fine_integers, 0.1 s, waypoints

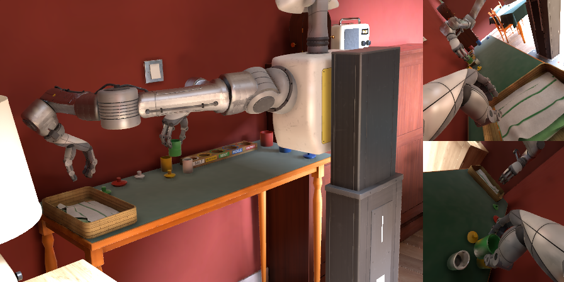R 638 123 124, 18 0 -98, -1 100 0, 43, tips 14 20 134, 26 78 135, 7 80 135, -12 47 60. L 538 571 126, 0 0 -100, 0 100 0, 31, tips 15 -27 134, 25 -75 135, 6 -75 135, -11 -76 132. Base. Camera -878 1259 596, 73 -64 -24, -67 -74 -4
63796,12294,12404,-72,29608,42,4264,1357,2008,13406,2578,7823,13536,707,7961,13520,-1150,4701,6017,53813,57080,12630,45,31380,-6,3148,1470,-2698,13401,2502,-7464,13496,638,-7468,13516,-1131,-7565,13159,0,0,0

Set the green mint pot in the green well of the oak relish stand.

64641,7414,12306,-66,29723,30,2853,1457,3808,13006,2456,6901,13355,675,7016,13235,-1153,4635,6050,53819,56997,12660,16,31446,108,3159,1443,-2694,13398,2499,-7410,13495,634,-7416,13513,-1128,-7496,13155,-64,86,0
